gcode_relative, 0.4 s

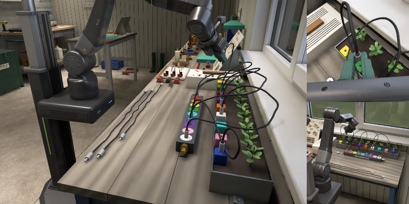R 718 56 1063, 46 53 -71, 76 -65 0, 11. Base. Camera 678 -957 1278, -24 89 -39, 97 25 -1

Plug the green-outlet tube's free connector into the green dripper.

G91 G1 X2.5 Y2.9 Z-65.1 A0.5 B-0.1 C-0.1 S0.0
